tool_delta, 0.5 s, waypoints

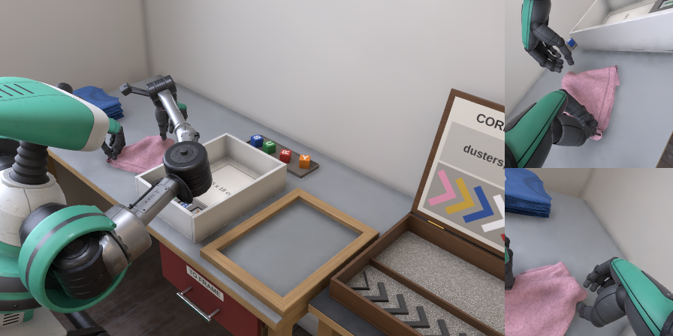R -242 793 1359, -8 100 1, 12 0 99, 28, tips 15 25 124, 21 68 125, 4 68 125, -12 68 122, -28 71 109. L -396 845 1315, 1 100 -1, -95 0 -31, 0, tips 14 -42 124, 21 -52 126, 5 -51 124, -12 -47 122, -27 -49 110. Base. Camera 873, 1 56 83, 100 -2 0

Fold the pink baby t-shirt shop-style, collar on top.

R505438492500495500501t500500500i500500500m500500500r500500500l500500500 L500500500500500500500t506461477i497525488m500509495r500500500l500500500 B500500500
